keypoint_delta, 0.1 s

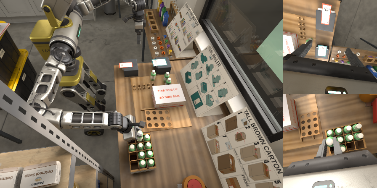R 17 766 265, 49 87 7, 14 0 -99, 21. L 2 654 893, 0 100 0, -8 0 100, 110. Base. Camera 948, 3 84 55, 100 -4 0

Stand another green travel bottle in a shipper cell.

R500503500501500494499500506 L500500500 B500500500
